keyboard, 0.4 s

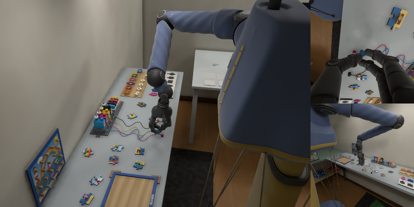R 32 969 1279, -11 98 15, -99 -10 -8, 0, tips 0 -10 174, 15 16 179, -15 -2 173. Base. Camera 1842, 1 53 85, 100 -1 0

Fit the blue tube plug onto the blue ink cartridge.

> a40 r68 w42 k1 e2 j2
